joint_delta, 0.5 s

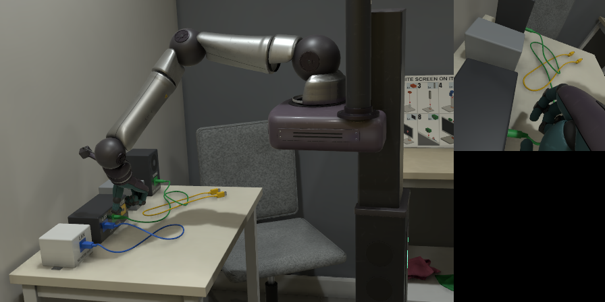R joints 5 85 44 76 87 -80 -5, 588 77 58, 25 -1 -97, -15 -99 -3, 15, tips 16 26 107, 17 68 108, 6 43 73, -10 40 64, -21 39 58. Torso joints 843. Base. Camera -227 1430 615, 34 -91 -25, -94 -33 -5

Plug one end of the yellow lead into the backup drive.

R522469516569500484530499t501501500i500500500m500500501r500500502l500500502 B500500500
